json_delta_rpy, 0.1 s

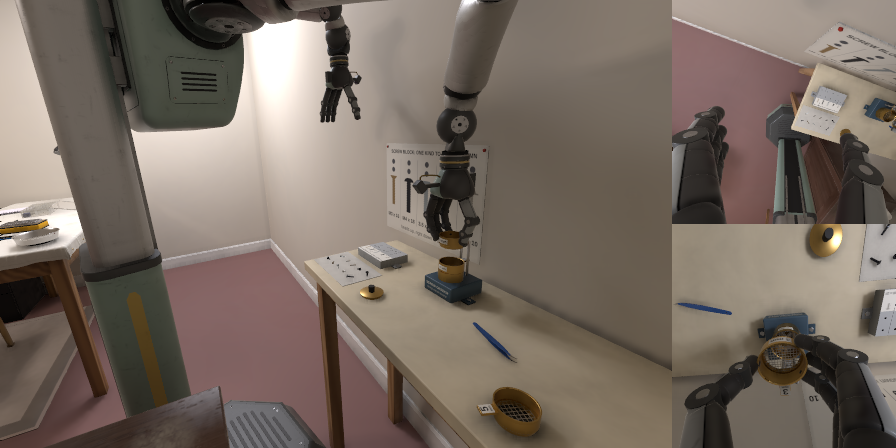R 470 -363 148, -1 0 -100, 26 97 -1, 51, tips 0 -37 145, 23 20 146, 0 32 146, -23 25 147. L 568 109 426, 0 0 -100, 0 -100 0, 126, tips 0 76 145, 23 -74 147, 0 -74 147, -23 -74 147. Base. Camera -140 -724 385, 59 75 -29, 77 -63 -6

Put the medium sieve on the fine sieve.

{"right": {"position": {"x": 1.7, "y": 0.4, "z": -3.8}, "rotation": {"roll": -0.1, "pitch": -0.2, "yaw": 0.3}, "grip": 0.29}, "left": {"position": {"x": -0.4, "y": 0.2, "z": 0.3}}}
